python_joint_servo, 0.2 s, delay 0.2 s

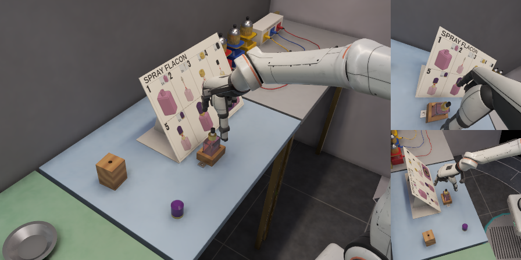R joints 10 2 115 -23 29 14, 629 -107 148, 4 -2 -100, 94 -34 4, 82, tips 20 -2 179, 21 141 179, 9 62 95, -14 58 85, -32 58 73. Torso joints 461. Camera 48 522 800, 56 -53 -63, -67 -74 2
arm.servo_j([0.178, 0.027, 2.013, -0.393, 0.503, 0.241])
arm.gripper.move(0.082)
arm.move_thumb(0.020, -0.002, 0.179)
arm.move_index(0.021, 0.141, 0.179)
arm.move_middle(0.009, 0.062, 0.095)
arm.move_ring(-0.014, 0.058, 0.085)
arm.move_little(-0.032, 0.058, 0.073)
torso.move(0.461)

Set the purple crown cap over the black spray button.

arm.gripper.move(0.100)
arm.move_thumb(0.021, -0.018, 0.175)
arm.move_index(0.022, 0.150, 0.175)
arm.move_middle(0.009, 0.062, 0.105)
arm.move_ring(-0.014, 0.058, 0.093)
arm.move_little(-0.031, 0.057, 0.082)
